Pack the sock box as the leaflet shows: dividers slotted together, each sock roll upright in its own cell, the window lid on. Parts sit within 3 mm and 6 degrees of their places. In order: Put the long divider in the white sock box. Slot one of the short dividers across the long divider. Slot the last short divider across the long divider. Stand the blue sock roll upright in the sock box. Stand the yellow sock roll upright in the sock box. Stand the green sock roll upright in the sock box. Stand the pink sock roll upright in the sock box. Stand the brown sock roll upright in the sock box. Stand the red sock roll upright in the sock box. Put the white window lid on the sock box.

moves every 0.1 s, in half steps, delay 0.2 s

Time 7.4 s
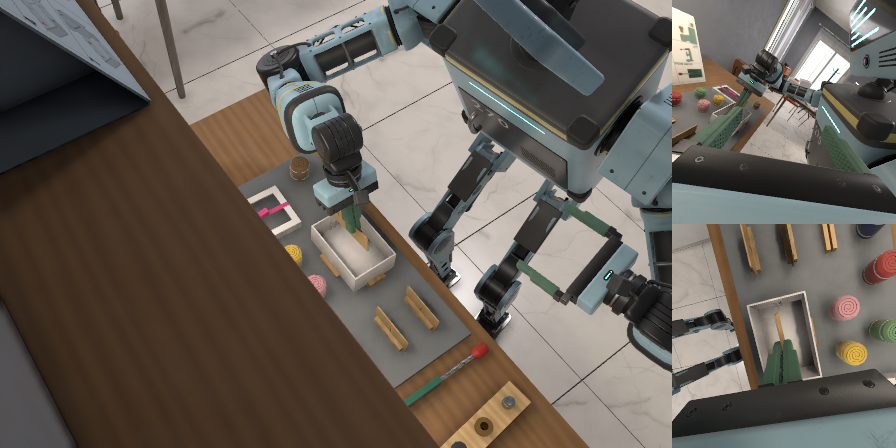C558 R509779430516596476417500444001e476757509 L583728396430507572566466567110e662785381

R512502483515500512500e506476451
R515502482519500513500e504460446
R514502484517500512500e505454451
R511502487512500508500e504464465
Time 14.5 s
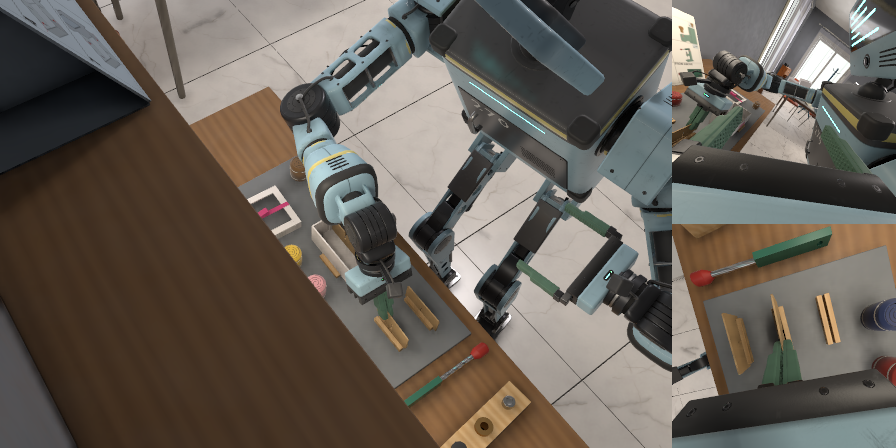C558 R523789390517594470413500451001e489751478 L583728396430507572566466567110e662785381

R492466516504538501500
R490470522504538499500
R490476528503538499500
R491482533503538499500
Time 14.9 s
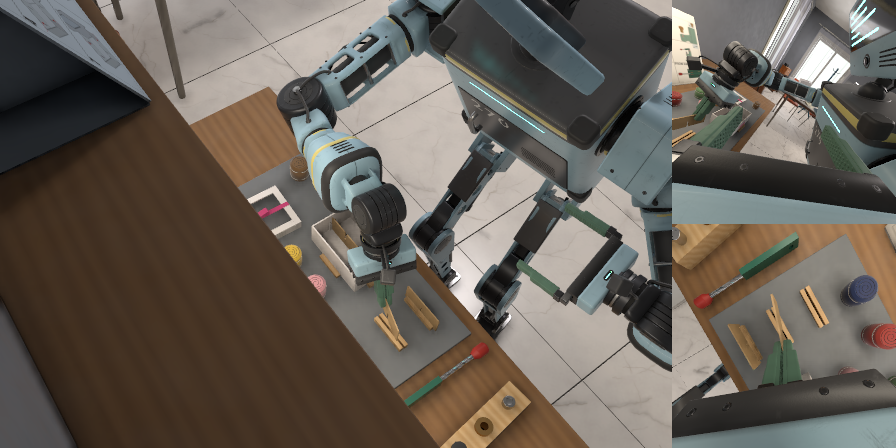C558 R521781394508594468403501478001e487747479 L583728396430507572566466567110e662785381

R486488540502538501500
R485494543504538501500
R485498548504538499500
R487500550503538499500
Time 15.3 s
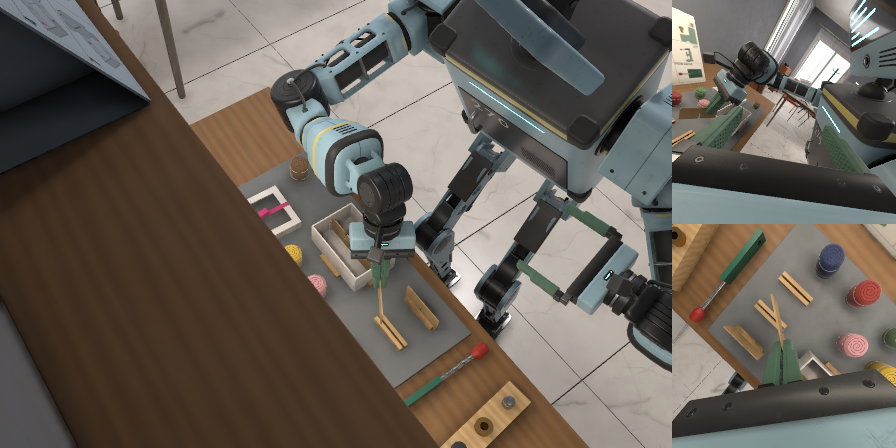C558 R519778402499595468400501506001e484747484 L583728396430507572566466567110e662785381

R486502552503538499500
R486502552504538499500
R486500552504538499500
R486500552503538499500e484488528
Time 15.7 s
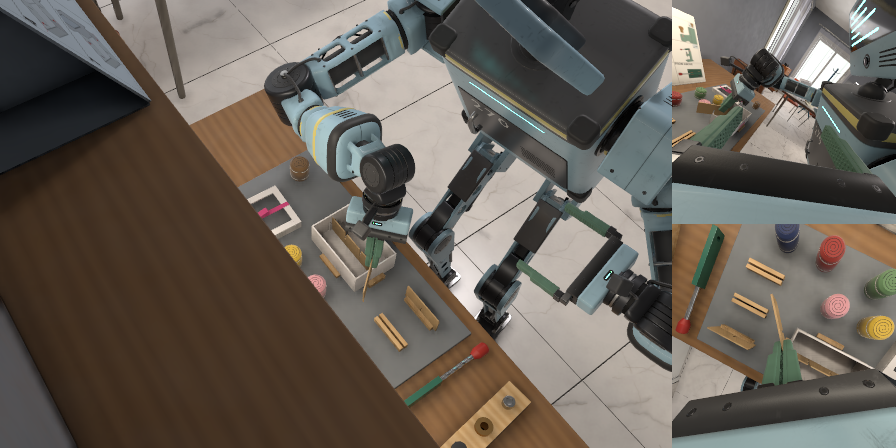C558 R516778413491595472406501534001e481749490 L583728396430507572566466567110e662785381

R486500552502538501500e477466528
R484500552504538501500e477458528
R485502554504538499500e482464528
R486500552504538499500e481466529
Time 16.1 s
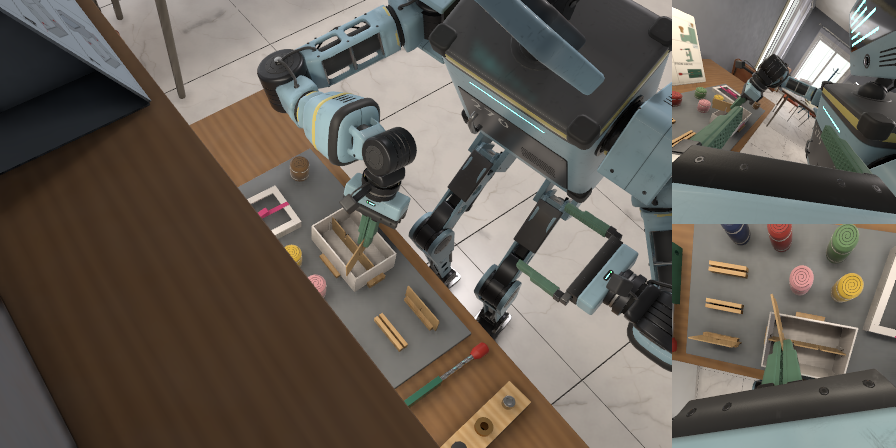C558 R513778425483596477420501560001e477743496 L583728396430507572566466567110e662785381

R487504550504536499500e488476523
R489504543503532499500e490482522
R493506532503522499500e491482518
R495504520502514501500e494482511
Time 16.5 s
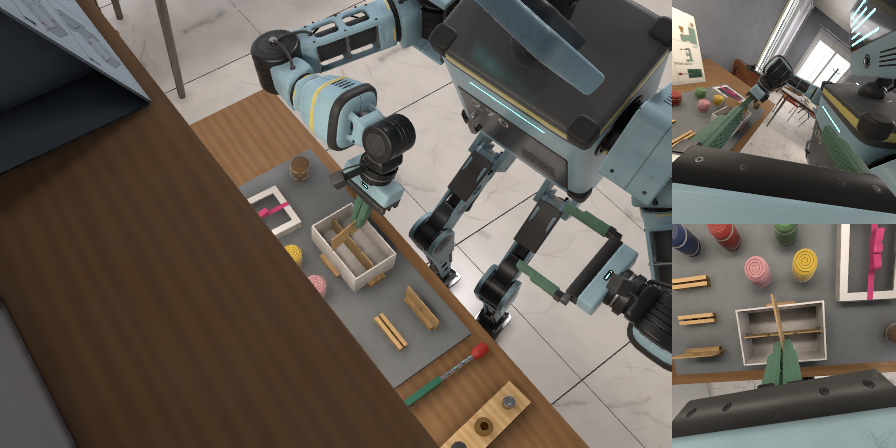C558 R510779435479596484439500579001e474738502 L583728396430507572566466567110e662785381

hold
R499500502
hold
hold
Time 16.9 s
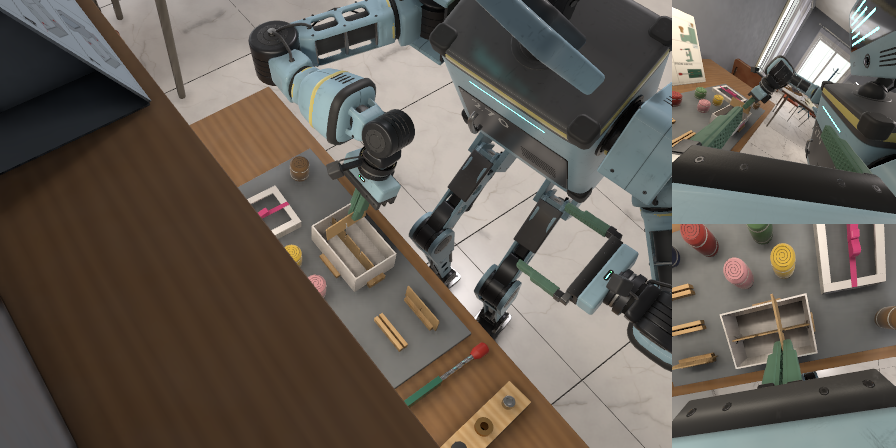C558 R510779438477596486444499583001e473736503 L583728396430507572566466567110e662785381

R502504501
R502508501
R502510501
R500512500
R499512497
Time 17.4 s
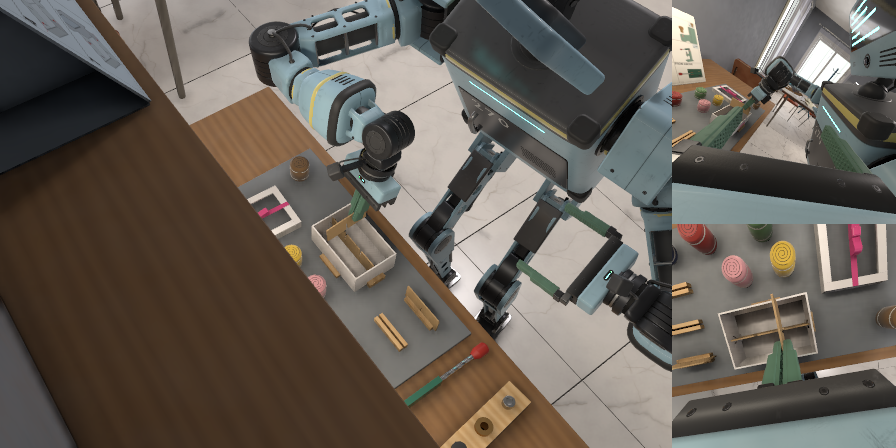C558 R510781438477596486444499583001e473737503 L583728396430507572566466567110e662785381

R495510496
R497508497
R500512500
R504518501496500505500
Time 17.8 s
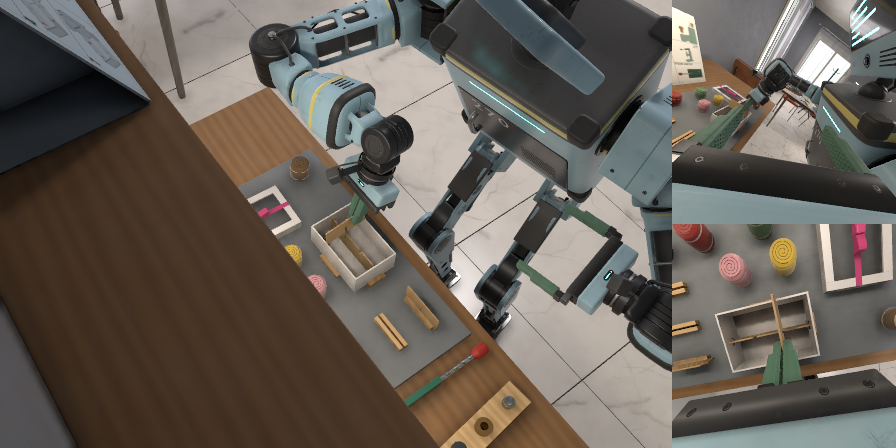C558 R509783438477596486444499583001e473738503 L583728396430507572566466567110e662785381

R504524501492500512500
R504526501492500510500
R501528503494500506500
R499530502
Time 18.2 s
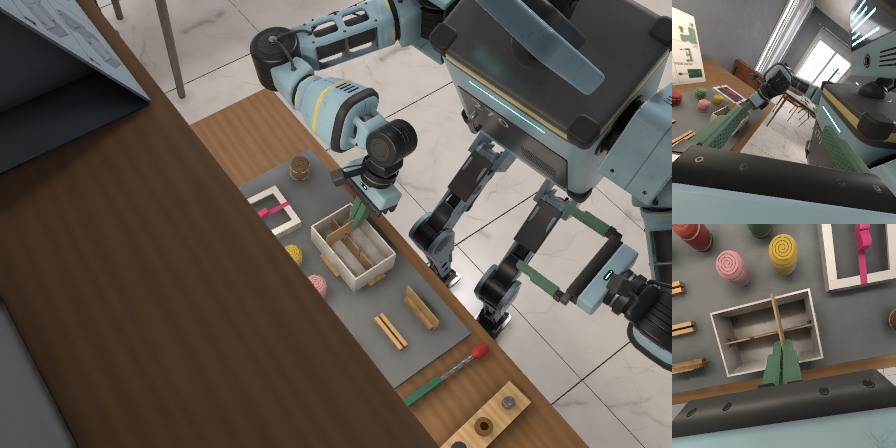C558 R510788438472594482444499583001e474741503 L583728396430507572566466567110e662785381

R500532500
R501528498
R502522501
R502512501
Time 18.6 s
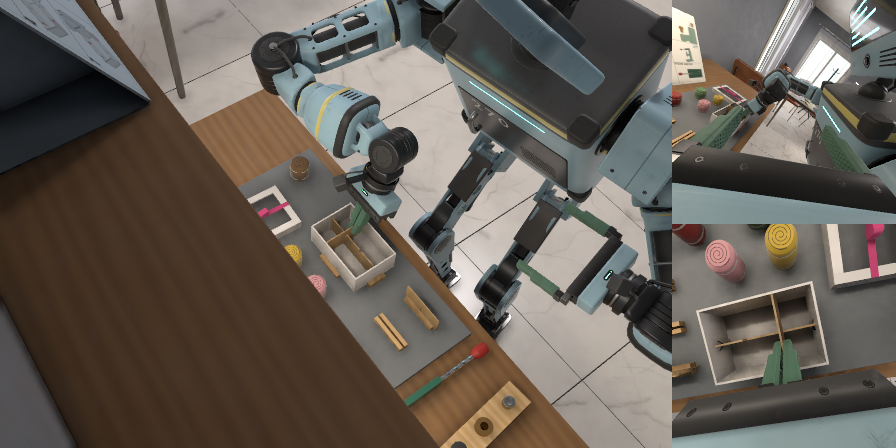C558 R510794438471594481444499583001e474744504 L583728396430507572566466567110e662785381

R500504500
hold
hold
R500502500503500499513
hold
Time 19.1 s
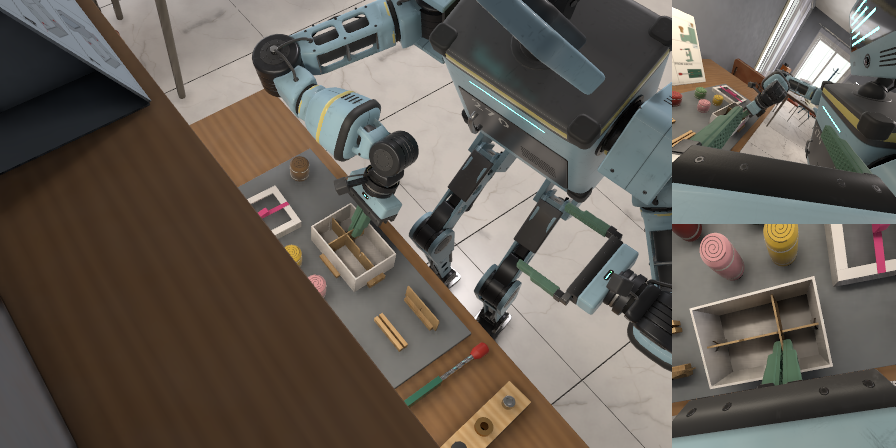C558 R510795438470593480444500583001e474745504 L583728396430507572566466567110e662785381

hold
hold
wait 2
R500488500
R500474500500498500500
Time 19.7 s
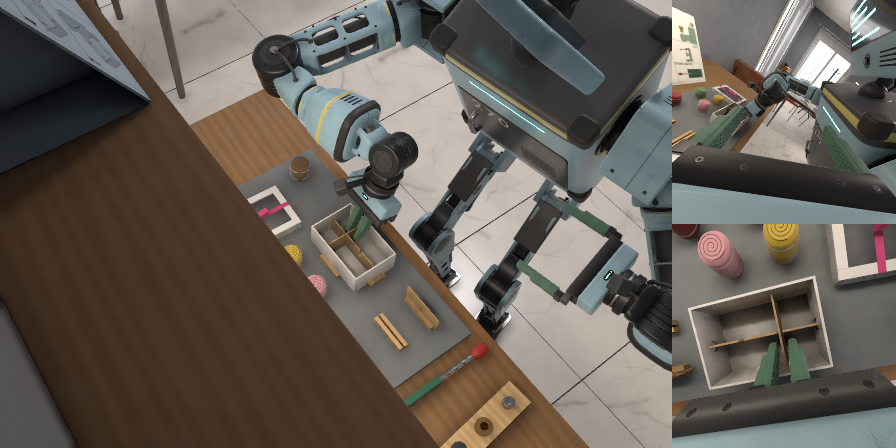C558 R510796438471594481444499583014e474745504 L583728396430507572566466567110e662785381

R500458500500494500500e494470500
R501450498500488500506e494466500
R505456493500478500500e492470506
R508468490500468500500
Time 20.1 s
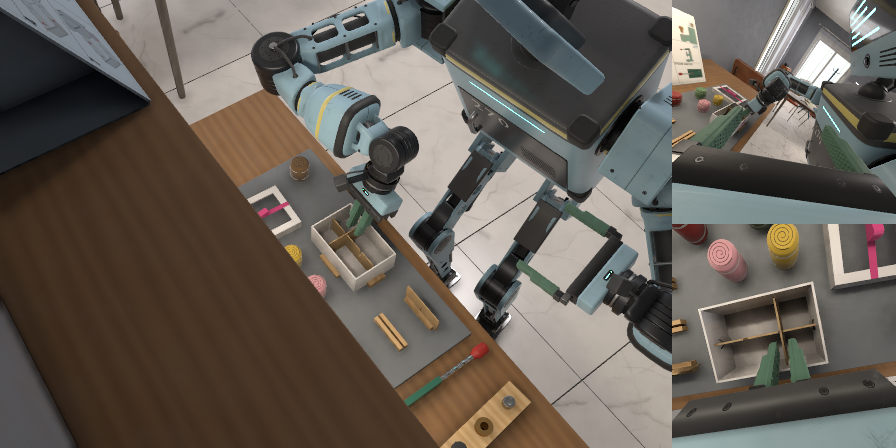C558 R510789438471594480441499581014e473740504 L583728396430507572566466567110e662785381

R512478483500464500500
R517488476500464500500
R521494469500464500500
R525498466500464500500
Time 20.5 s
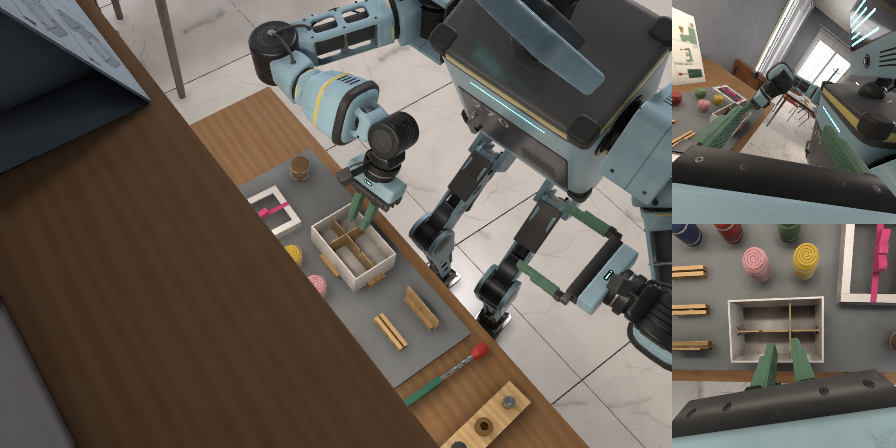C558 R512783435477594474424499565020e473737504 L583728396430507572566466567110e662785381

R526500467500464500500
R526500467500464500500
R526500467499464497500
R525500466499464497500
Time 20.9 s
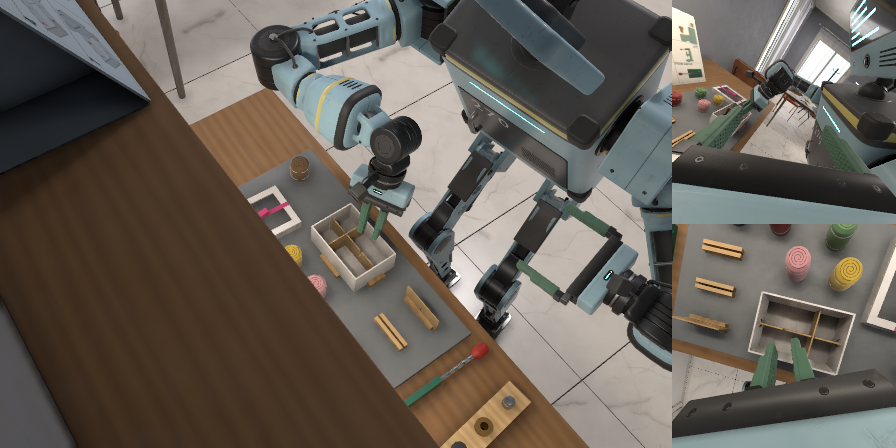C558 R517782428484594469409499542020e474737499 L583728396430507572566466567110e662785381

R526500467500464500500e507494479
R526500467500464500500e508492477
R526500467500464500500
R526500467500464500500
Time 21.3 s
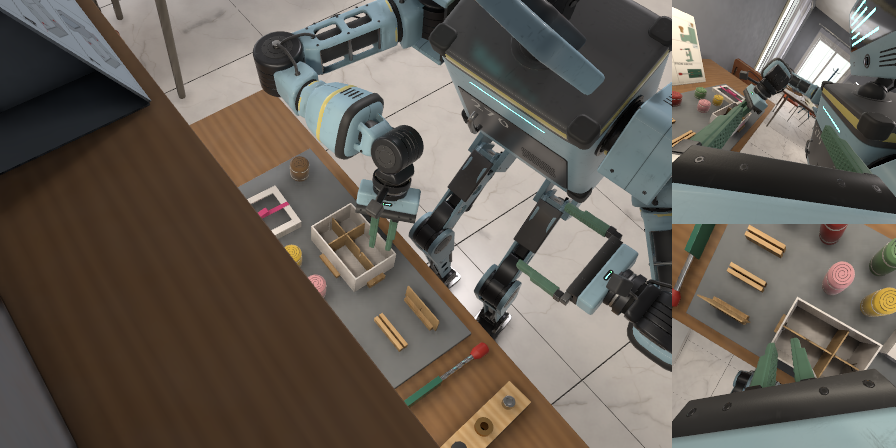C558 R523782420494594466401499516020e476736495 L583728396430507572566466567110e662785381

R526498467498462499500
R526500469499464497500
R526502469501464498500
R526502469500464500500
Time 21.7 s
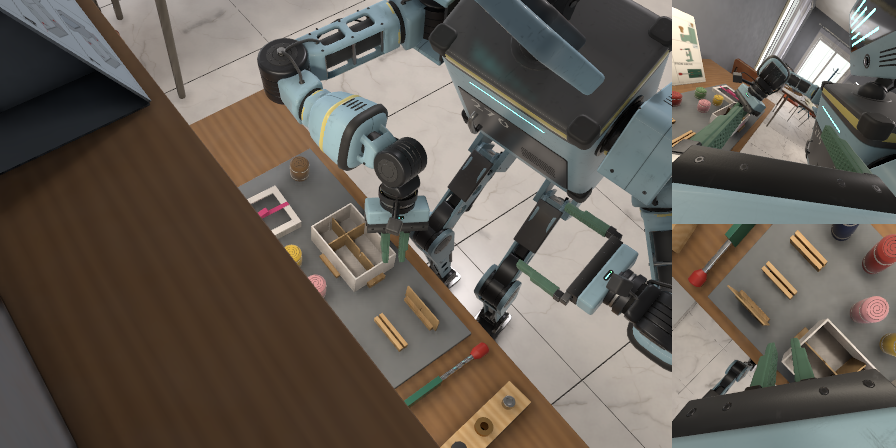C558 R529782413503594466401499488020e479736490 L583728396430507572566466567110e662785381

R526504469498464499500
R525506471500464500500
R522508474500468500500
R521508478500472500500
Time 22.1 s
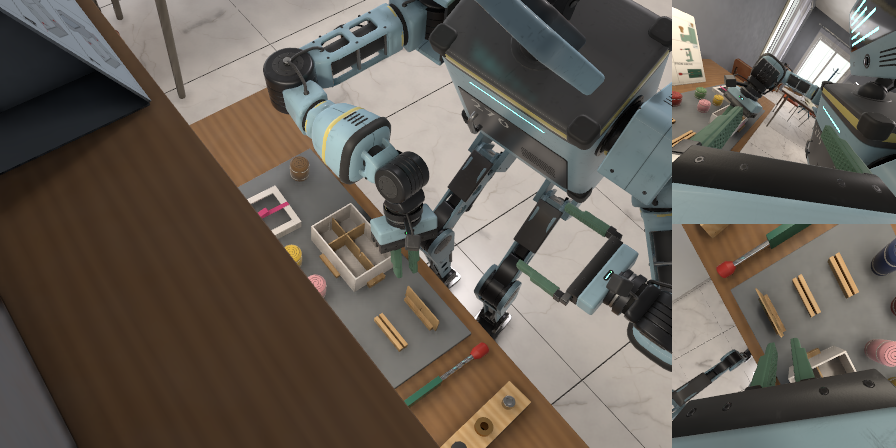C558 R534783406513594468408500462020e482737483 L583728396430507572566466567110e662785381

R514508486500478500500
R508504490498486499500
hold
R501500498
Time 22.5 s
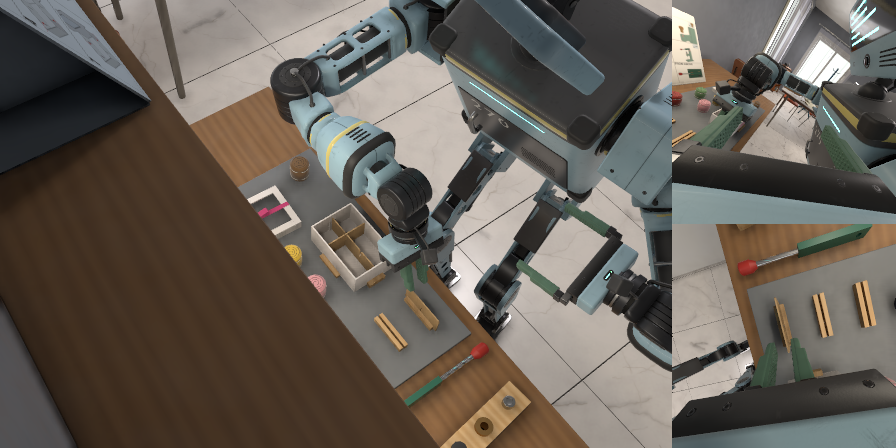C558 R538784402518594472417500445020e485738480 L583728396430507572566466567110e662785381

hold
hold
R501512498
R501526498
R501540496
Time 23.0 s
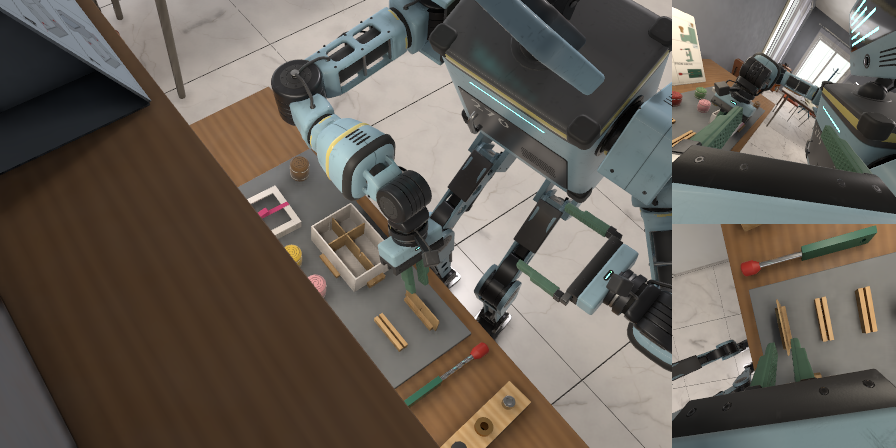C558 R538785401519594471417499444020e485739480 L583728396430507572566466567110e662785381

R501548496502502501500
R503542499
R500528500500500500500
R500512500
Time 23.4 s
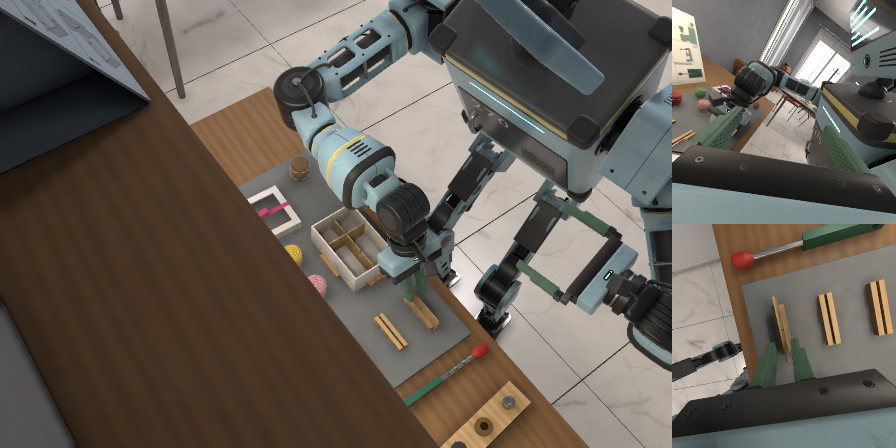C558 R538795401519594472417500444020e486744480 L583728396430507572566466567110e662785381

hold
R500500500
R500500500500500500480
hold
hold
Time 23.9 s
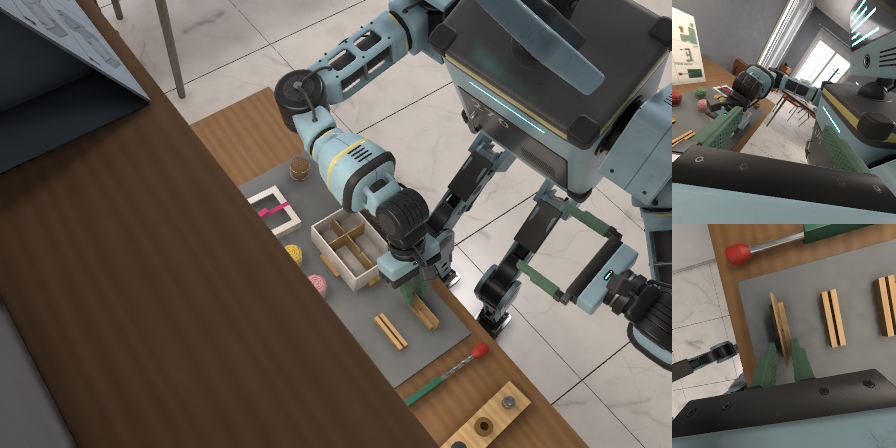C558 R538796401519594472417500444020e486745480 L583728396430507572566466567110e662785381

hold
hold
hold
R500488500e496484501
R500474500500502500500e496478499
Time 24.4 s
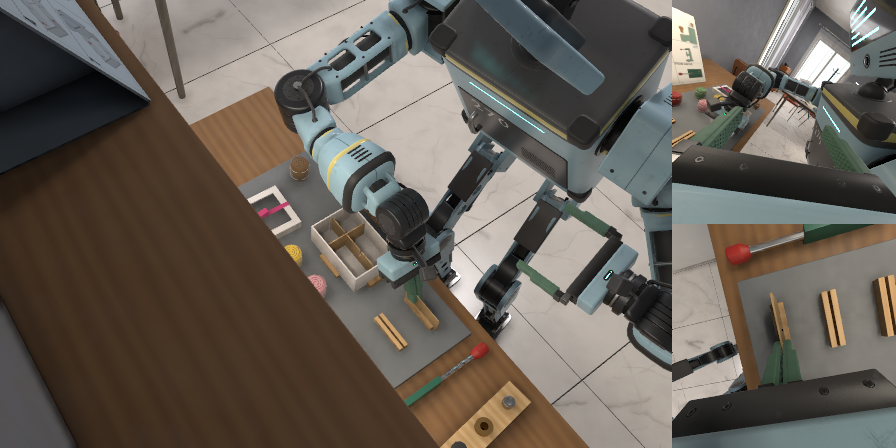C558 R538796401519594472417500444001e486745480 L583728396430507572566466567110e662785381

R498466499500512500500
R497464501502524501500
R495464502502532501500
R494468504503536499500
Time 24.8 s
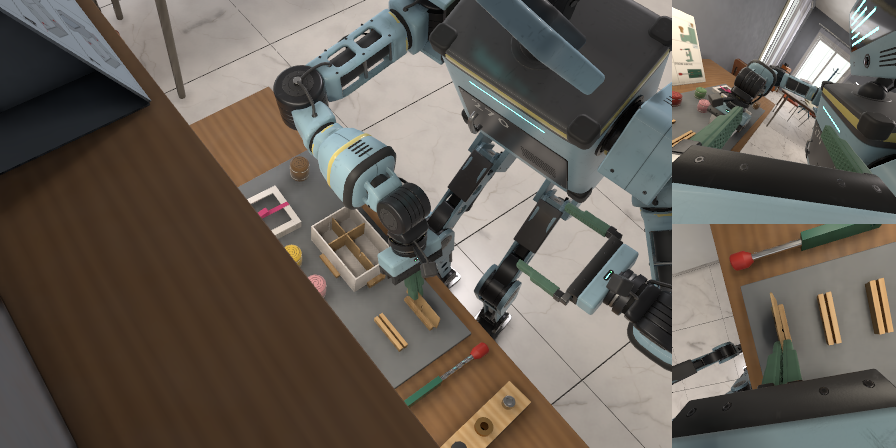C558 R538791401517594471414500449001e485740479 L583728396430507572566466567110e662785381

R489472507504538499500
R488474509504538501500
R490478511502538501500
R488480515503538499500
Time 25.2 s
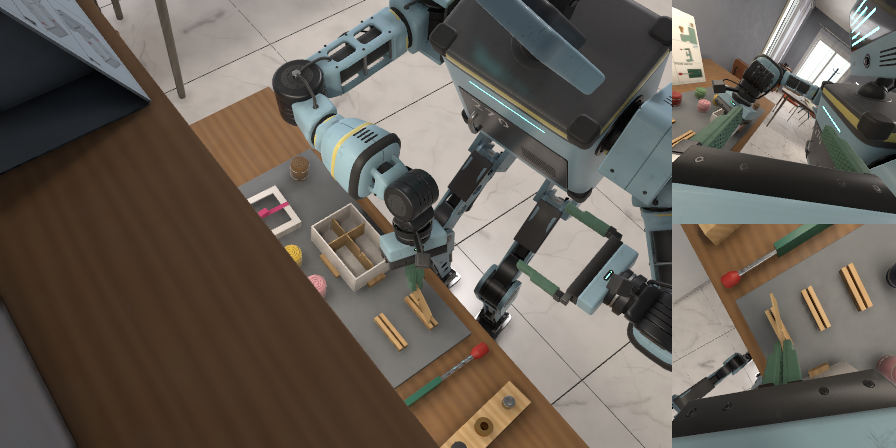C558 R536784402509595469403501475001e485736479 L583728396430507572566466567110e662785381

R483482519503538499500
R482486521504538501500
R479492522504538501500
R478494526502538501500
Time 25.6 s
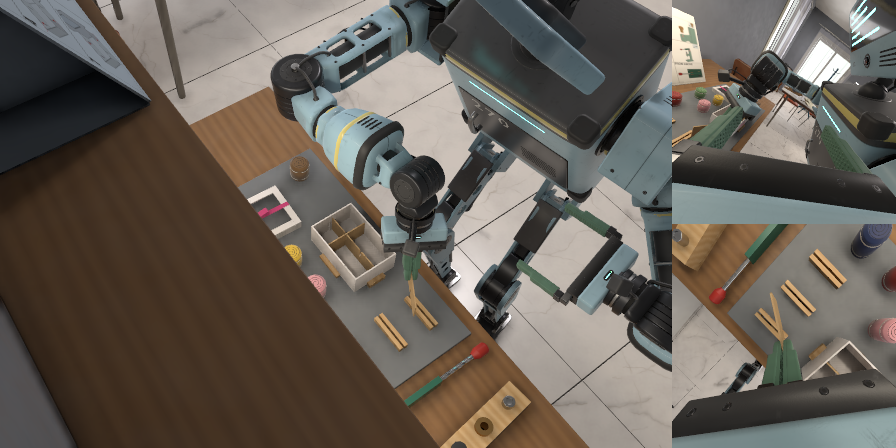C558 R533779406501595469400502503001e484734480 L583728396430507572566466567110e662785381

R477496530503538499500
R477498530503538499500
R476500532504538501500e488492517
R475500534504536501500e491490514
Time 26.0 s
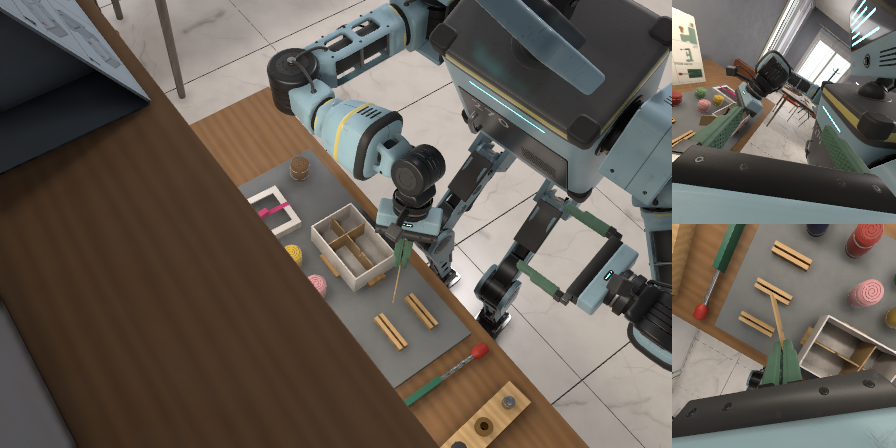C558 R529778412492596472405502532001e482733483 L583728396430507572566466567110e662785381

R475500534504536499500
R475500534503538499500
R475500534502538501500
R475502534504538501500
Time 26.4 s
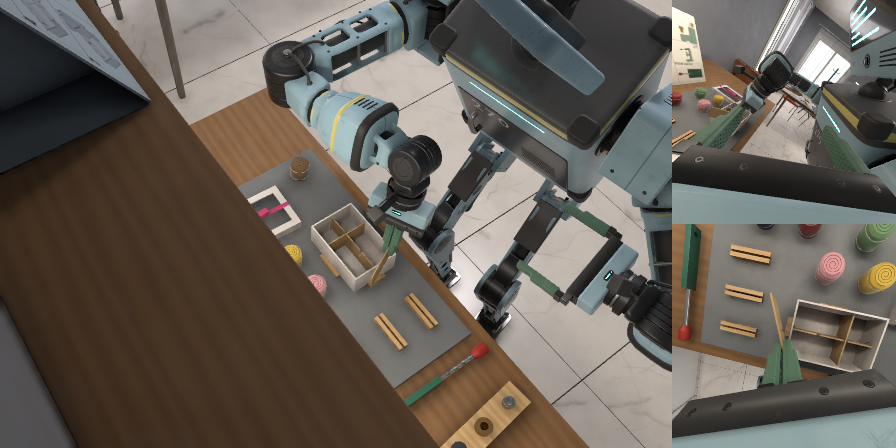C558 R524778419485596477418501557001e479732487 L583728396430507572566466567110e662785381

R479504531504536499500
R480504527503532499500
R485504520502522501500
R492504512502514501500
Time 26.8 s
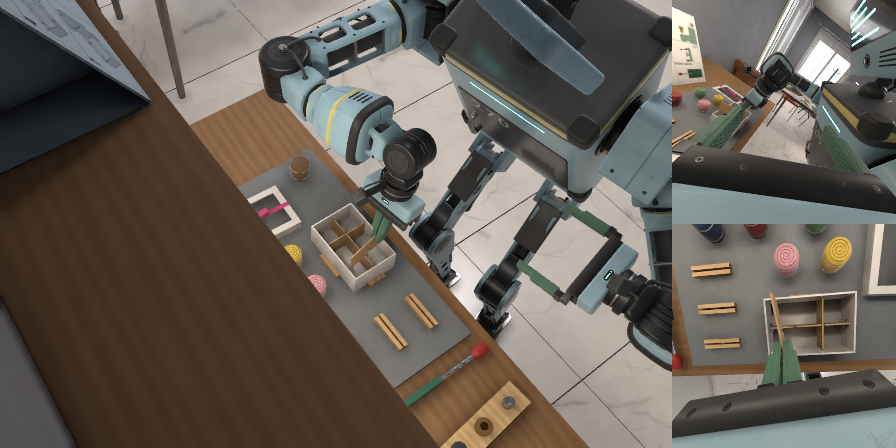C558 R519779426480597484436500577001e478733491 L583728396430507572566466567110e662785381

hold
hold
hold
R500504500
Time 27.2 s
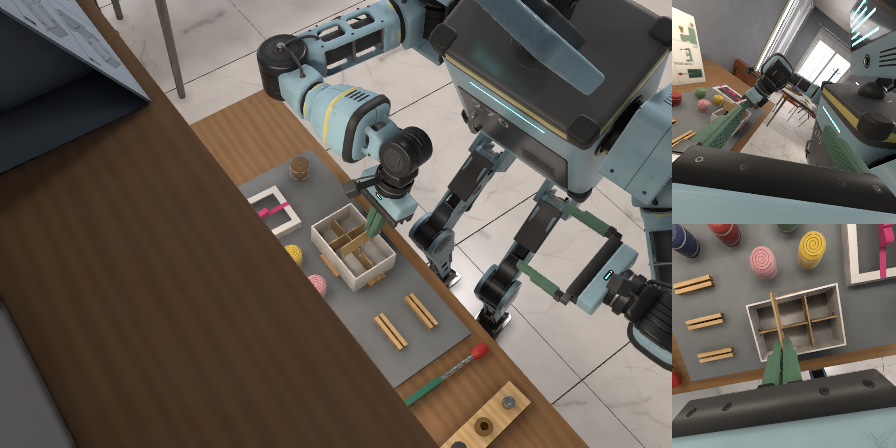C558 R517779428478597486444499583001e477733491 L583728396430507572566466567110e662785381

R500508500
R500512500
R500512500
R499510497498500499500
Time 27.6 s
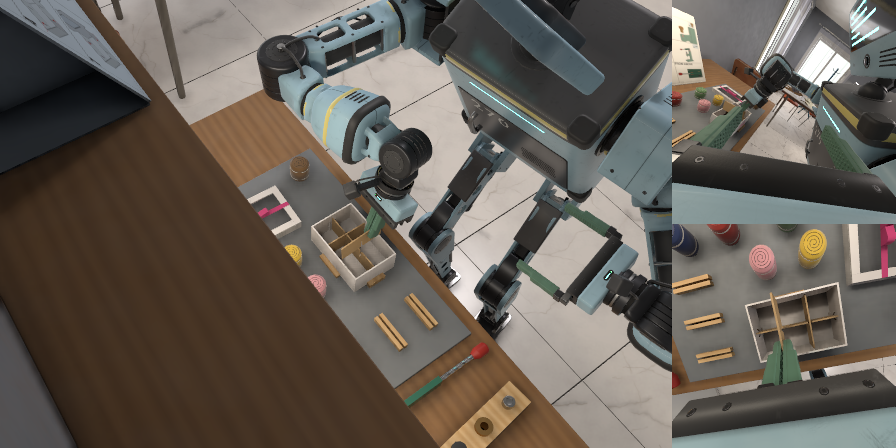C558 R517781428478597486444499583001e477734491 L583728396430507572566466567110e662785381

R495510496
R496510499
R500512500499500502500
R502518501495500507500
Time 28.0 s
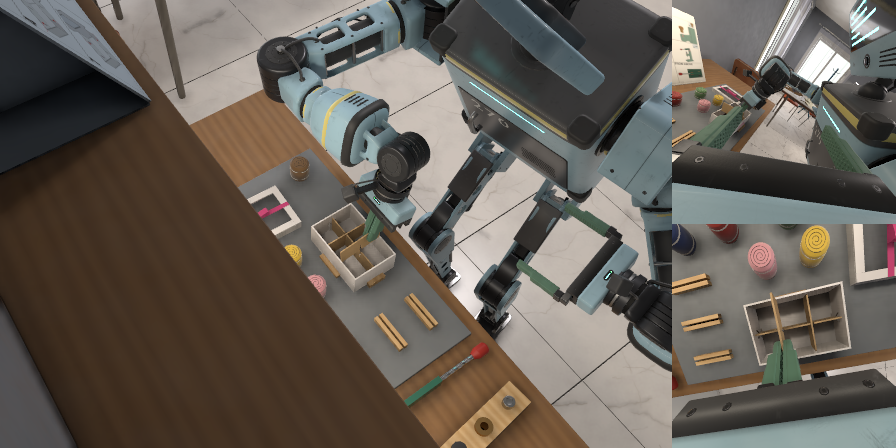C558 R517783428479597486444500583001e477736492 L583728396430507572566466567110e662785381

R504524501492500510500
R504526501492500510500
R502528501495500507500
R502530501
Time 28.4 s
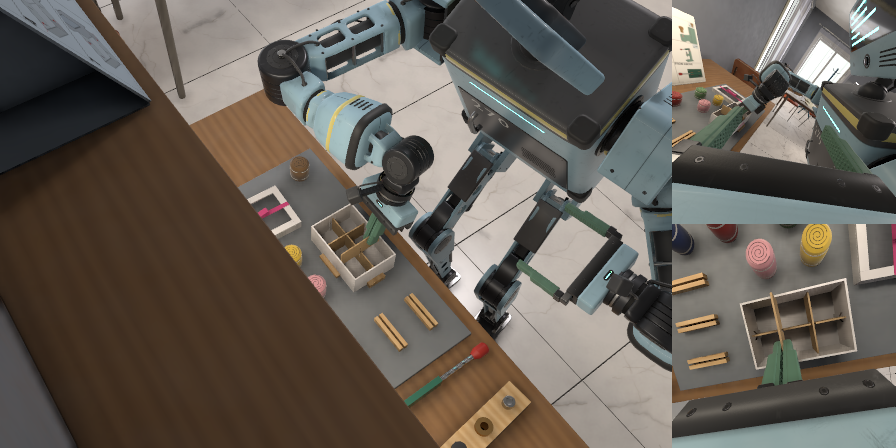C558 R517788428473594482444500583001e478738491 L583728396430507572566466567110e662785381

R500530500e502512501
R500528500e499506502
R500522500e502510501
R500512500e499508504
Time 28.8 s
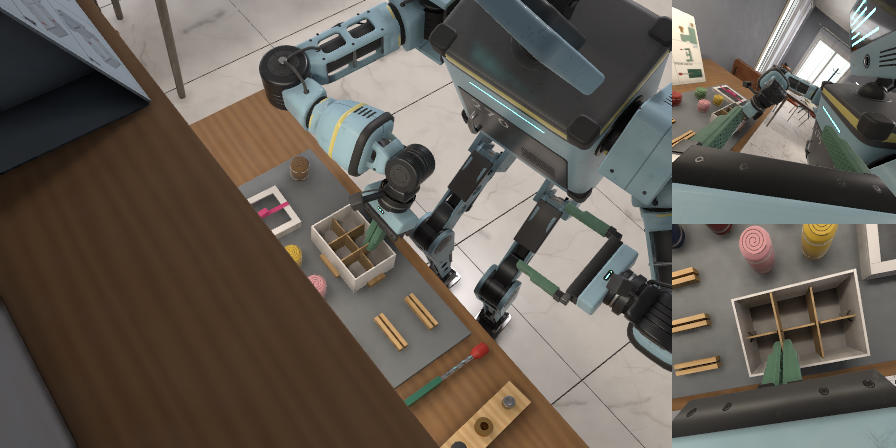C558 R517794428472594481444499583001e478741491 L583728396430507572566466567110e662785381

hold
hold
R500504500501500498513
hold
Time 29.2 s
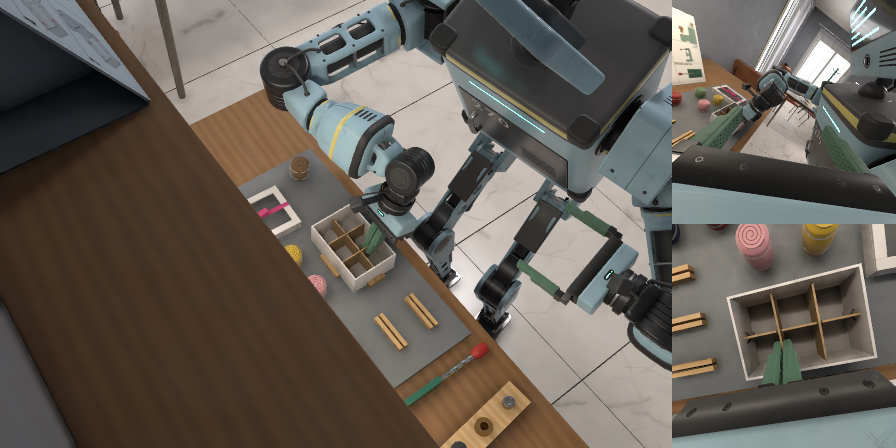C558 R517795428471594481444500583001e478741491 L583728396430507572566466567110e662785381

hold
hold
hold
hold
R500488500
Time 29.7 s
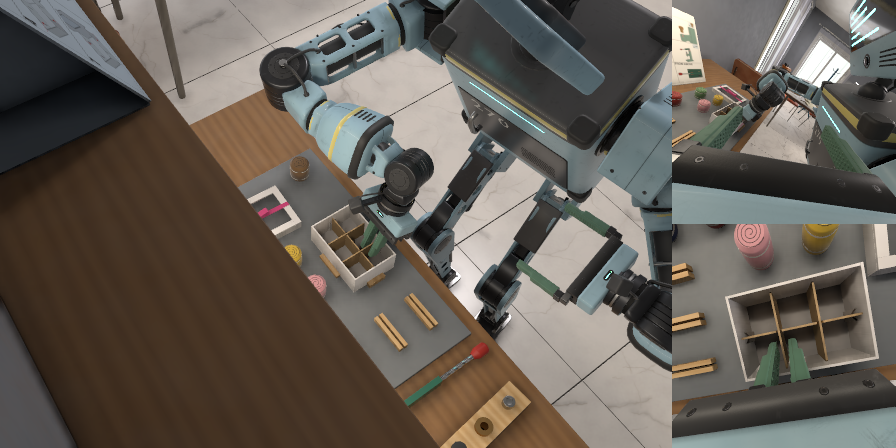C558 R517796428472594481444500583014e478742492 L583728396430507572566466567110e662785381

R500474500
R498452499500496500500
R496436494499492502540
R488436468499482502540
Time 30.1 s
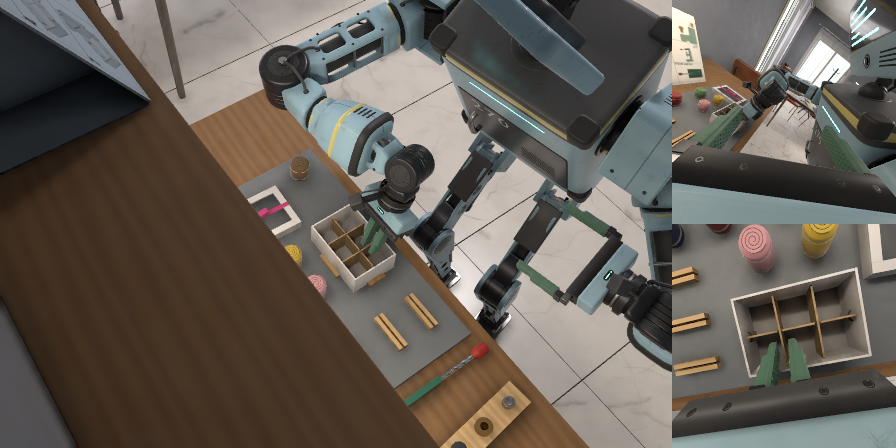C558 R517790428472594480443500582014e478739492 L583728396430507572566466567110e662785381

R479450438499474502538
R472474418500474500500
R468492410498474499500e514486473
R465498405497474501500
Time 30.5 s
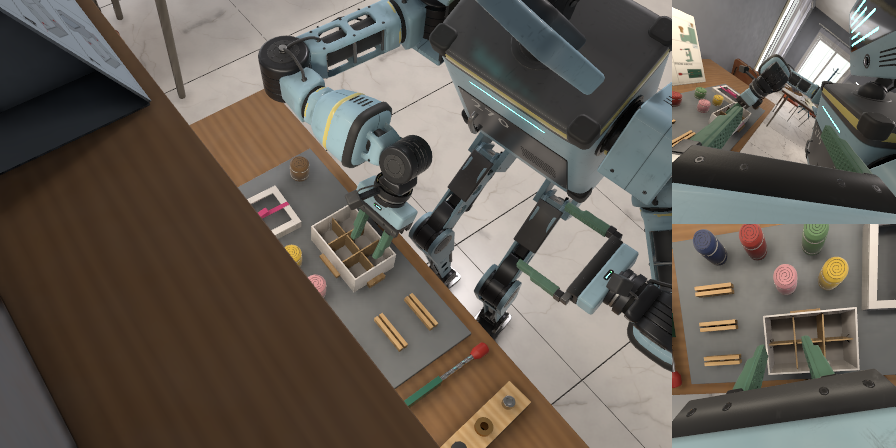C558 R513780417475594476430500572058e479733489 L583728396430507572566466567110e662785381

R466500403497476501500
R468502404497476501500
R467502406496476501500
R465502405496476501500
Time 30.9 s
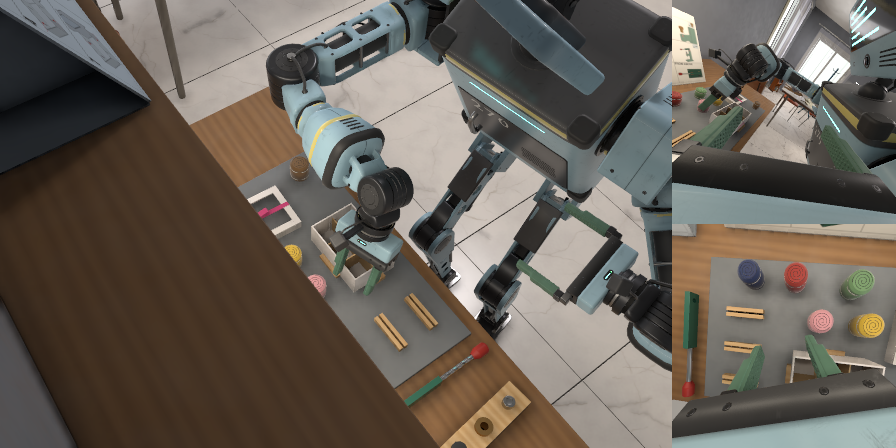C558 R505779396479593471418500558058e484731480 L583728396430507572566466567110e662785381

R465504407497476501500
R470508415497476501500
R475512426497480501500
R482512447497486501500
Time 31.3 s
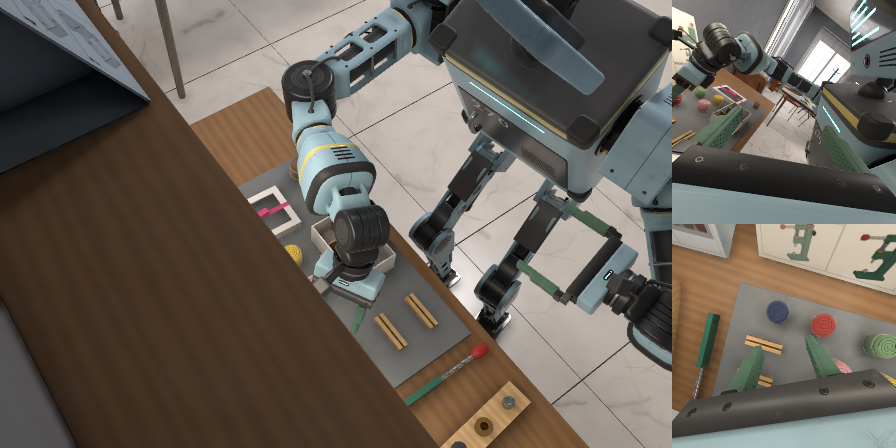C558 R498780377485593467409500542058e492732470 L583728396430507572566466567110e662785381

R490512469497492501500
R495508485497496501500
hold
hold
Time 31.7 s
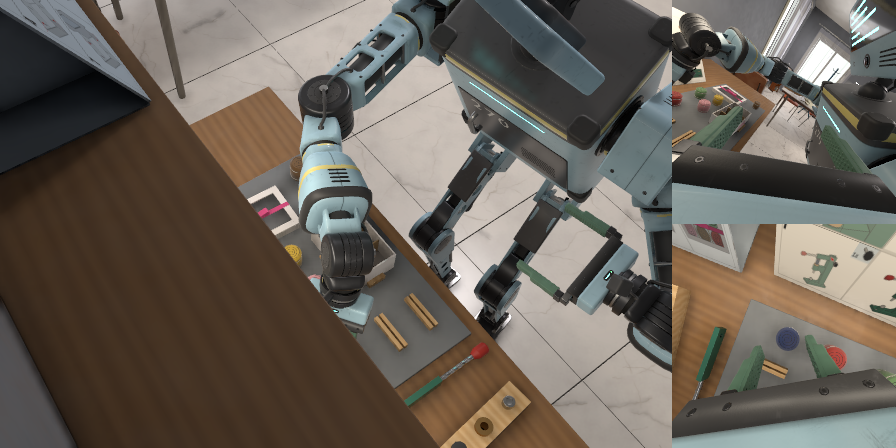C558 R495782369487593465406500535058e498733465 L583728396430507572566466567110e662785381

hold
R497510497
R494522494
R492536493
R494544494
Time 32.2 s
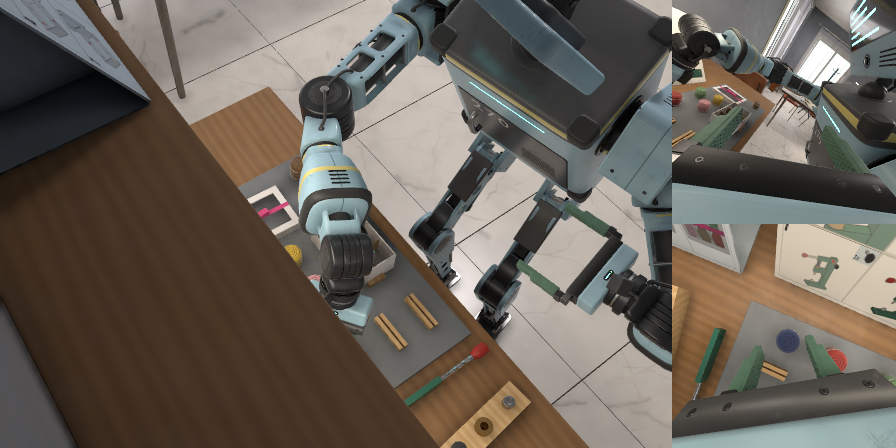C558 R494783369486592464406500535058e498734464 L583728396430507572566466567110e662785381

R498540495
R501524498
R500512500
hold
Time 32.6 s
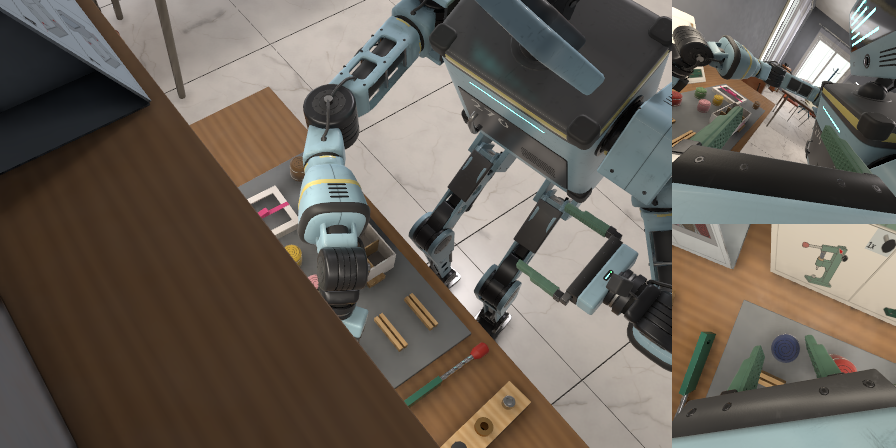C558 R493791367486593465406500535058e500738463 L583728396430507572566466567110e662785381

hold
R500500500500500500460
R500500500500500500460
R500500500500500500460
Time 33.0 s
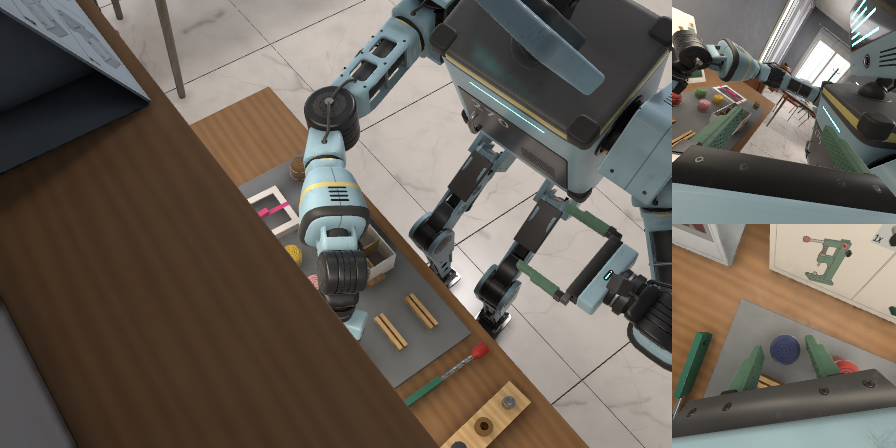C558 R493792367486592464406500535058e500738463 L583728396430507572566466567110e662785381

R500500500500500500460
R500500500500500500490
R500500500500500500490
R500500500500500500490
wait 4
R500486500
R499470502500502500500
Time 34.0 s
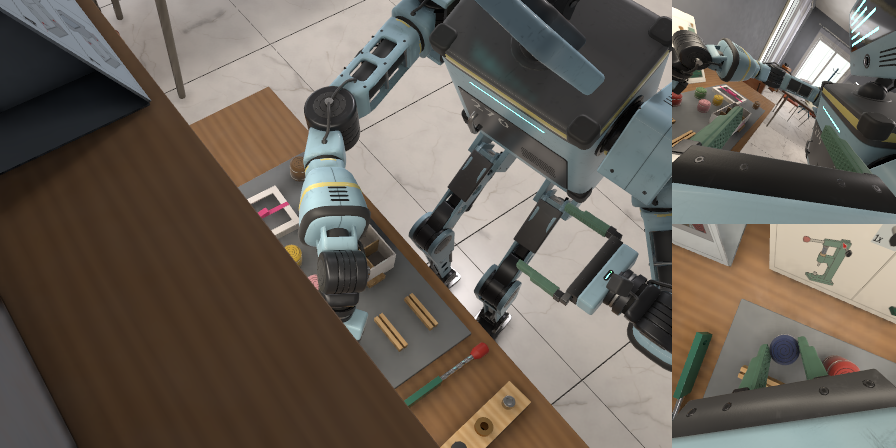C558 R493792367486592464406500535039e500738463 L583728396430507572566466567110e662785381

R502444511500506500500
R507428528500512500500
R517436555500514500500
R525460581502514501500
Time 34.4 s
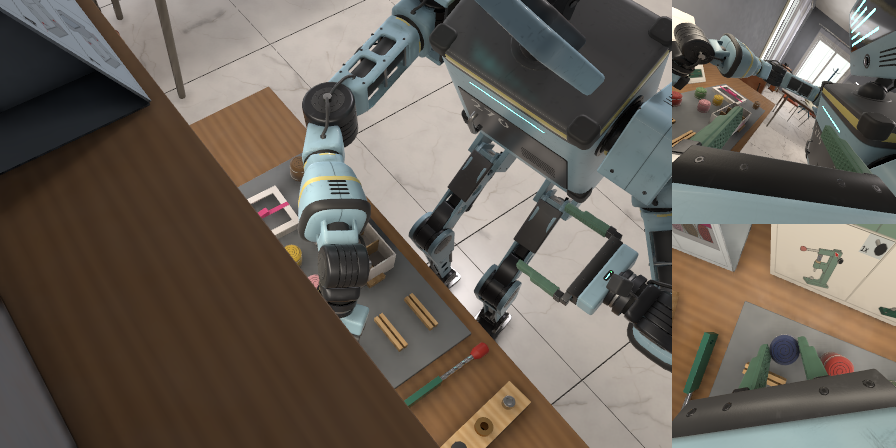C558 R494783369485592464408500538039e496733466 L583728396430507572566466567110e662785381

R531480598503514499500
R536494604501512498500
R536500604501512498500e455494563
R536502604503512499500
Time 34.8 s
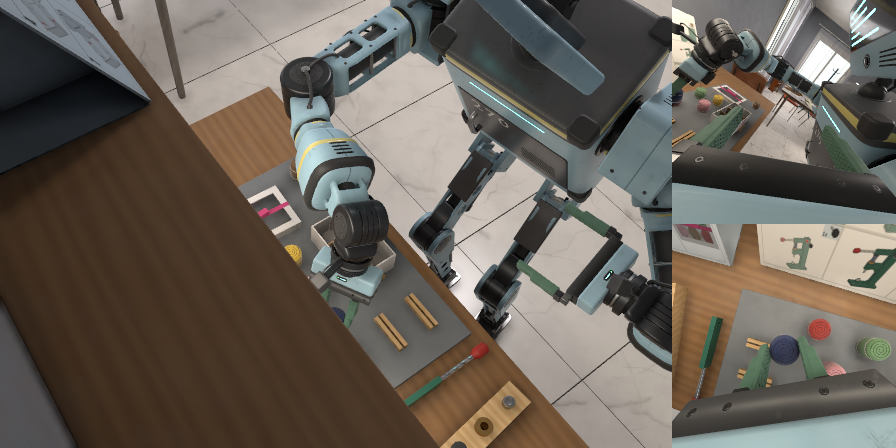C558 R500775387481592466412500548039e484730479 L583728396430507572566466567110e662785381

R535502599503512499500
R531504592502512501500
R523506567502508501500
R514508543503506499500
